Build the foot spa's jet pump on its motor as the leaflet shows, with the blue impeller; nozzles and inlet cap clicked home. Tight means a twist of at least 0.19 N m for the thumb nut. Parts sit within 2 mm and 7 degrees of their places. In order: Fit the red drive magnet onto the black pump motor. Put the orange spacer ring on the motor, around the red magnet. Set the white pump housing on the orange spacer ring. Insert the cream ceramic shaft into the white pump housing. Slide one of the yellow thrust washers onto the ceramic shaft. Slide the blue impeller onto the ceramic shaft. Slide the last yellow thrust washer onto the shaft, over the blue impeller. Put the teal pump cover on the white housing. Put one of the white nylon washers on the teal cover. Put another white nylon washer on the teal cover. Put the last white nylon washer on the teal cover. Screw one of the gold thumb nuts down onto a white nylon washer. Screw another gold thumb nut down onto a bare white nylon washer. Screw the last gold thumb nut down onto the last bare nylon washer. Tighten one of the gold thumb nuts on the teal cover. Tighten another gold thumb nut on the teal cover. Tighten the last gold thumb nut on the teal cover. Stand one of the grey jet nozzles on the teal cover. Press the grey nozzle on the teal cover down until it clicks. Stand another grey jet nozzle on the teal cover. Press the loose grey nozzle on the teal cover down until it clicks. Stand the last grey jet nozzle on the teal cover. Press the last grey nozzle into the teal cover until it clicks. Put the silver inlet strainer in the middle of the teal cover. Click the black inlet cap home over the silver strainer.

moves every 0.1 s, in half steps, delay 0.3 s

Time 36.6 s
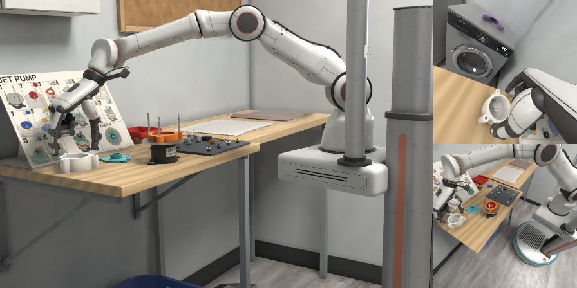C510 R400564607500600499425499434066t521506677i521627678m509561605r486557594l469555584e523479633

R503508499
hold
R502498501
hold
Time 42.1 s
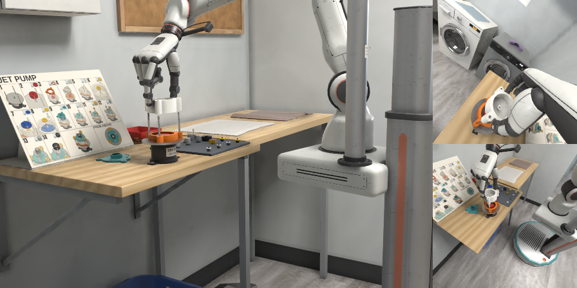C510 R460532627500600498444499417055t522514677i521617678m509564589r486561580l469559572e572444638

R501506498502498501500
R501508498
R503508499500500500500
R504514500
R504524502
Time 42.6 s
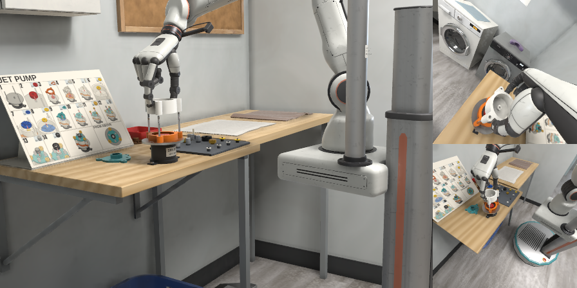C510 R459533626500600499445499417055t522514677i521617678m509564589r486561580l469559572e571444638

R502532501
R502536501
R503536499
R502534501
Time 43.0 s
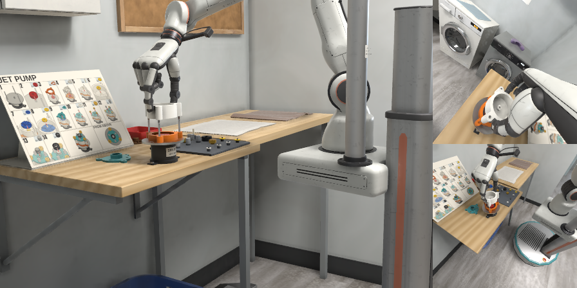C510 R460538626500600499445499417055t522514677i521617678m509564589r486561580l469559572e570444639

R502528501
R504518502
R504508500
hold
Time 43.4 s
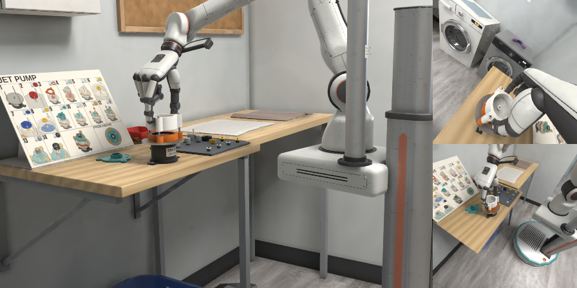C510 R459546626501600499445499417055t522514677i521617678m509564589r486561580l469559572e567445639

hold
Rt500508500i501492500
Rt499500500i500499500
R504500502t500499500i500501500
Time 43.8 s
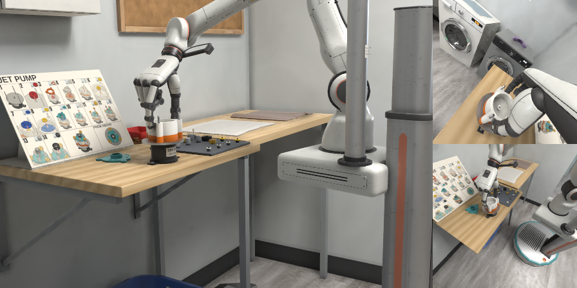C510 R460548626500600499445499417057t521513677i521619678m509564589r486561580l469559572e567445639

Rt500499500i500502500
Rt500498500i500502500
R502498501t500497500i500502500
Rt500496500i500504500m500498506r500497504l501498505
Rt500498500m500497510r500498504l500498505
Rm500498511r500497509l501498508
Rm500500509r500499506l501498506
Rm500501506l500500504
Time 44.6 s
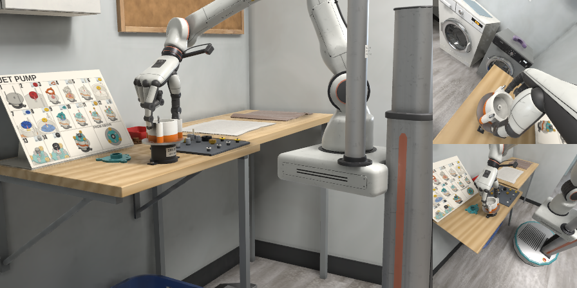C510 R460548626500600499445499417063t521509677i521624678m509562595r486559583l469558576e567445639

R504498502r500500503l500500502
Rm500500502r500500503l500500503
Rr500500503l501500502
R502490501r500499502l501499502
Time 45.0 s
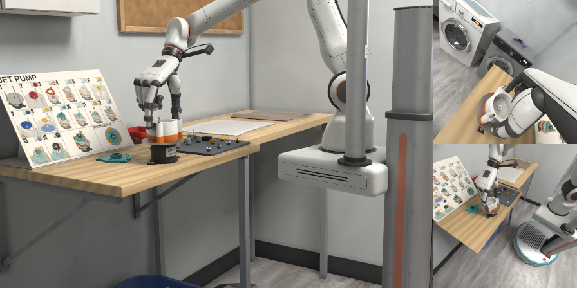C510 R460548626500600499445499417063t521509677i521624678m509562604r486558590l469556582e567445639

R502478501r500499502
R502460501
R502444501
R504442502
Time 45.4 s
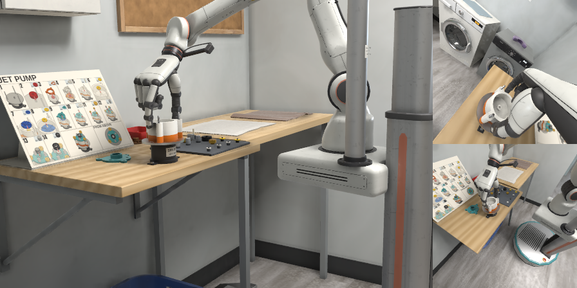C510 R460546627500600499445499417063t521509677i521624678m509562605r486557593l470555585e568445639

R503452499
R503470499
R502486501
hold
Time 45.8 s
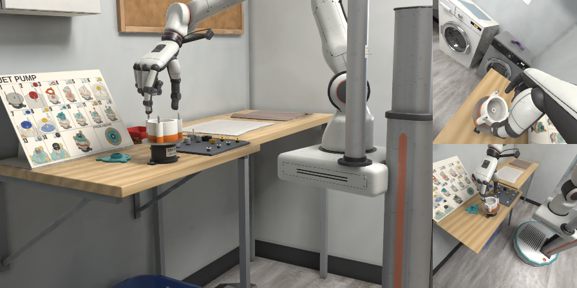C510 R460535627500600499445499417063t521509677i521624678m509562605r486557594l470555585e572444638

hold
hold
hold
R505494513500502500500t500506500i500494500
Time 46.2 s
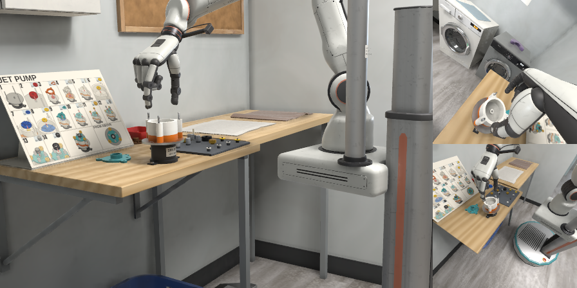C510 R460534627500600499445499417063t521509677i521624678m509562605r486557594l470555585e572444638

R508492526500506500500t500511500i500489500
R510494536499508502500t500512500i500488500
R511502543499508502500t500511500i500488500
R511508552500510500500t500510500i500488500
R514514560500512500500t500509500i500488500
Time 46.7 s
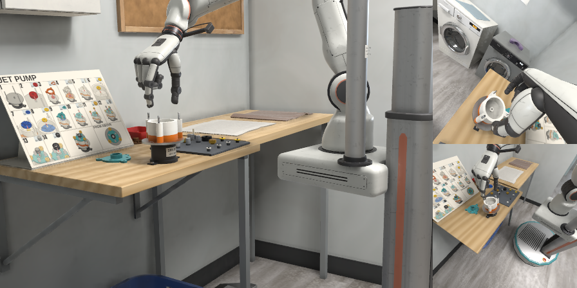C510 R461533630500600499442499418050t521517677i521616678m509562605r486557594l470555585e573443639

R514518564500514500500t500509500i500488500
R514518564500514500500t500510500i500488500
R515520562500512500500t500511500i501487500
R516520565500512500500t500511500i500494500
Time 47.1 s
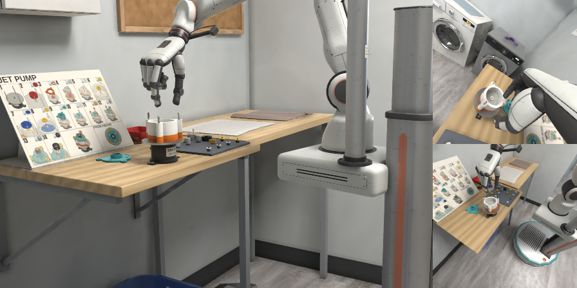C510 R463535642499600498436498424030t521529677i521600678m509561605r486557594l470555585e575443641

R514518564499514502500t500503500
R514518564501514503500t500508498i501490497m500500498r500500498l500501498
R515518562502512501500t500502500i500498500m499500500r500501500l500500499
R517518563500514500500t500503500r500500501
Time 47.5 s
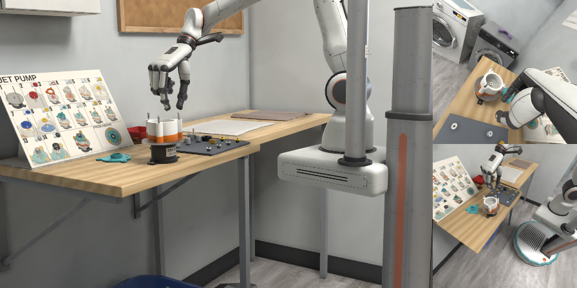C510 R466540656499600497428497431011t521543677i522588678m509562605r486557594l470555585e575443644

R517520563500514500500t500504499i500497499m500501500r499500500
R515518562502512501500t502518495i503482494m500500496r500500496l501501497
R512518563502512501500t500502500i500498500m500500501r500500499l501500500
R514518564502514501500t500505499i500497499m500500498r500500498l500500499
